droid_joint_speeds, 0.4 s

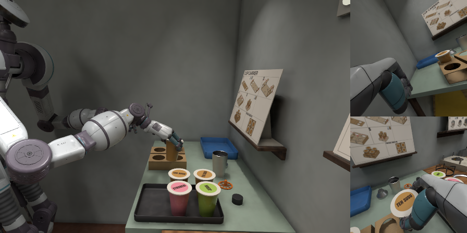R joints 54 24 -53 97 6 -77 110, 812 -23 976, 42 44 -79, 71 -70 -1, 71, tips 22 12 153, 30 105 155, 6 102 154. L joints -7 32 1 128 -11 -48 49, 564 370 923, 53 7 -85, -81 -27 -53, 0, tips 30 -54 100, 26 -60 154, 8 -55 93. Torso joints 549. Base. Camera 764 -991 1335, 6 97 -22, 100 -6 2

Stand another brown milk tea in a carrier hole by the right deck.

[0.12, -0.34, -0.09, -0.34, -0.12, 0.00, 0.05, 0.53, 0.000, 0.000, 0.000, 0.000, 0.000, 0.000, 0.000, 0.000, 0.000, 0.00, 0.00, 0.00, 0.00, 0.00, 0.00, 0.00, 1.00, 0.000, 0.000, 0.000, 0.000, 0.000, 0.000, 0.000, 0.000, 0.000, -0.001, 0.000, 0.000, 0.000]
